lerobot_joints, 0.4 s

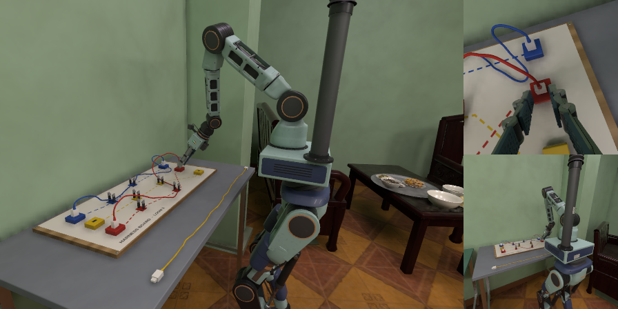R joints -7 47 -27 126 -44 -36 40, 547 -103 64, 58 3 -82, 2 -100 -2, 28. Torso joints 393. Base. Camera -54 883 456, 31 -90 -29, -94 -34 4
{"j1.pos": -7.3, "j2.pos": 47.0, "j3.pos": -27.3, "j4.pos": 126.0, "j5.pos": -44.4, "j6.pos": -36.1, "j7.pos": 39.9, "grip.pos": 20, "t1.pos": 393.4, "forward.pos": 0.0, "left.pos": 0.0, "turn_left.pos": 0.0}

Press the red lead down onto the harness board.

{"j1.pos": -8.4, "j2.pos": 30.8, "j3.pos": -25.8, "j4.pos": 134.4, "j5.pos": -49.4, "j6.pos": -25.2, "j7.pos": 47.6, "grip.pos": 23, "t1.pos": 393.5, "forward.pos": 0.0, "left.pos": 0.0, "turn_left.pos": 0.0}
